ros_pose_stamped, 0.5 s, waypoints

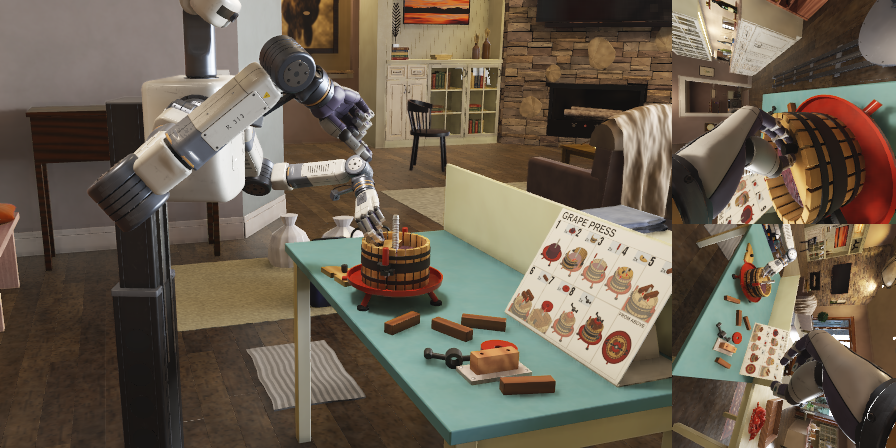R 428 -420 527, 67 1 -74, 2 100 3, 16, tips 15 25 124, 16 69 125, 7 44 74, -10 40 66, -22 39 59. L 468 279 174, 53 -15 -83, 31 95 3, 13, tips 15 -31 124, 23 -59 126, 6 -58 125, -10 -43 56, -22 -42 51. Base. Camera 432 -1639 714, -4 97 -25, 100 4 0
right_pose: {position: {x: 0.4283, y: -0.4202, z: 0.5267}, orientation: {x: 0.012, y: 0.933, z: 0.010, w: 0.360}}
right_gripper: {position: 0.0163}
right_thumb: {thumb_x: 0.0154, thumb_y: 0.0249, thumb_z: 0.1243}
right_index: {index_x: 0.0156, index_y: 0.0688, index_z: 0.1255}
right_middle: {middle_x: 0.0066, middle_y: 0.0436, middle_z: 0.0741}
right_ring: {ring_x: -0.0098, ring_y: 0.0404, ring_z: 0.0660}
right_little: {little_x: -0.0215, little_y: 0.0388, little_z: 0.0594}
left_pose: {position: {x: 0.4682, y: 0.2787, z: 0.1737}, orientation: {x: 0.155, y: 0.944, z: -0.031, w: 0.288}}
left_gripper: {position: 0.0130}
left_thumb: {thumb_x: 0.0152, thumb_y: -0.0310, thumb_z: 0.1245}
left_index: {index_x: 0.0233, index_y: -0.0595, index_z: 0.1261}
left_middle: {middle_x: 0.0058, middle_y: -0.0584, middle_z: 0.1252}
left_ring: {ring_x: -0.0102, ring_y: -0.0429, ring_z: 0.0562}
left_little: {little_x: -0.0217, little_y: -0.0416, little_z: 0.0513}
base: {forward: 0.0000, left: 0.0000, turn_left: 0.000}

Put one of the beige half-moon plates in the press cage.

right_pose: {position: {x: 0.4283, y: -0.4203, z: 0.5267}, orientation: {x: 0.012, y: 0.933, z: 0.010, w: 0.360}}
right_thumb: {thumb_x: 0.0153, thumb_y: 0.0249, thumb_z: 0.1244}
right_index: {index_x: 0.0155, index_y: 0.0686, index_z: 0.1255}
right_middle: {middle_x: 0.0065, middle_y: 0.0431, middle_z: 0.0740}
right_ring: {ring_x: -0.0099, ring_y: 0.0406, ring_z: 0.0661}
right_little: {little_x: -0.0211, little_y: 0.0388, little_z: 0.0591}
left_pose: {position: {x: 0.4681, y: 0.2788, z: 0.1737}, orientation: {x: 0.156, y: 0.944, z: -0.030, w: 0.288}}
left_gripper: {position: 0.0344}
left_thumb: {thumb_x: 0.0155, thumb_y: -0.0209, thumb_z: 0.1238}
left_index: {index_x: 0.0235, index_y: -0.0711, index_z: 0.1254}
left_middle: {middle_x: 0.0058, middle_y: -0.0702, middle_z: 0.1246}
left_ring: {ring_x: -0.0102, ring_y: -0.0409, ring_z: 0.0602}
left_little: {little_x: -0.0217, little_y: -0.0406, little_z: 0.0553}
base: {forward: 0.0000, left: 0.0000, turn_left: -0.001}
